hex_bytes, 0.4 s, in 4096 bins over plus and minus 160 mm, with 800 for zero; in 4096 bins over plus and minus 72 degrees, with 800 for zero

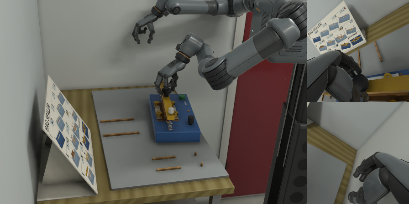R -28 558 1831, 0 100 0, -100 0 -3, 34, tips 16 22 124, 26 72 125, 6 72 125, -13 40 67. L 78 672 1510, 1 100 0, 86 -1 51, 45, tips 17 -16 124, 26 -77 125, 6 -78 125, -13 -40 67. Base. Camera 840, 1 44 90, 100 -3 0

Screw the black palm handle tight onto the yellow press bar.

800800800800800800A4B8008008008008008008008008008008008007F98007FF80C80083EA458057C780080483D8018008477F4800800800800800800
